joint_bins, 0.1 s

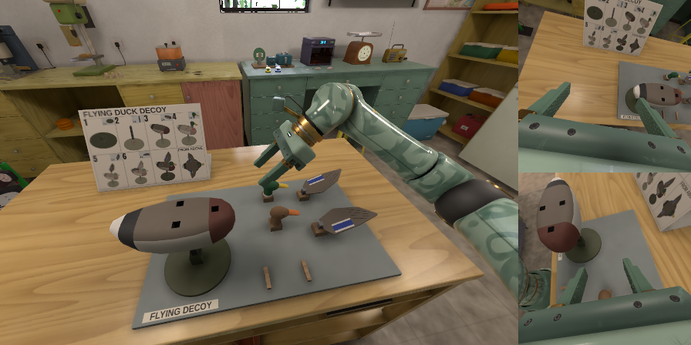R joints 79 36 -51 99 -109 95 -64, 530 -73 201, 0 70 -72, 100 1 1, 60. L joints 73 119 -15 135 -87 86 5, 351 369 377, 66 -9 -75, -8 -100 5, 110. Torso joints 242. Base. Head -9 40. Camera 192 -13 485, 76 -12 -64, -16 -99 0

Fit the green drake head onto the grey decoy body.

125 130 128 112 134 128 110 139 128 128 128 128 128 128 128 255 128 128 128 128 128 128
